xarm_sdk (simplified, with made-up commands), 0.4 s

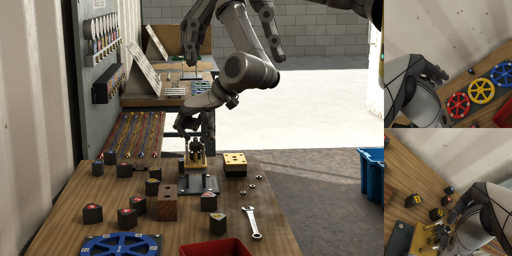R 548 -192 989, 2 -30 -95, 95 -28 11, 11, tips 17 31 122, 18 71 124, 7 47 80, -11 44 71. L 499 342 1266, 0 0 -100, -100 0 0, 104, tips 9 10 133, 25 -112 135, 6 -113 135, -11 -113 131. Base. Camera 570 1071 1349, -1 -97 -25, -100 2 -2
right.set_servo_cartesian([548.2, -191.8, 988.7, 173.5, 16.4, 71.9])
right.set_gripper_position(94)
right.move_thumb(16.5, 31.3, 122.2)
right.move_index(17.9, 71.1, 124.0)
right.move_middle(6.7, 46.9, 79.7)
right.move_ring(-10.6, 43.7, 71.0)
left.set_servo_cartesian([499.2, 341.9, 1265.7, 179.9, 0.1, -89.9])
left.set_gripper_position(850)
left.move_thumb(8.8, 9.9, 133.1)
left.move_index(24.9, -112.5, 134.8)
left.move_middle(6.5, -112.6, 135.3)
left.move_ring(-11.4, -113.1, 131.3)
base.move(0.0, 0.0, 0.0)

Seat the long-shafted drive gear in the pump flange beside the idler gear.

right.set_servo_cartesian([548.2, -191.0, 989.0, 173.5, 16.5, 72.1])
right.set_gripper_position(68)
right.move_thumb(17.0, 34.8, 122.2)
right.move_index(18.4, 68.1, 124.0)
right.move_middle(6.7, 47.0, 80.0)
right.move_ring(-10.7, 43.7, 71.1)
left.set_servo_cartesian([499.2, 343.0, 1265.3, 179.9, 0.1, -89.9])
base.move(0.0, 0.1, 0.0)
